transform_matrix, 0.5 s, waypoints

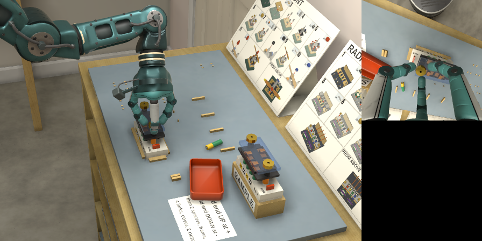R 507 -170 941, 1 0 -100, 61 80 1, 31, tips 0 -24 152, 20 12 152, -21 12 153. Base. Camera -174 -954 1737, 56 57 -61, 72 -69 2
matrix: -0.796 0.606 0.007 0.507 0.606 0.796 0.004 -0.170 -0.003 0.007 -1.000 0.941; gripper: 0.031; thumb: 0.000 -0.024 0.152; index: 0.020 0.012 0.152; middle: -0.021 0.012 0.153
base: 0.000 0.000 0.000

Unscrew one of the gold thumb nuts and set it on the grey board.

matrix: -0.463 0.887 0.000 0.507 0.887 0.463 -0.003 -0.171 -0.003 -0.001 -1.000 0.942; gripper: 0.032; index: 0.021 0.012 0.152
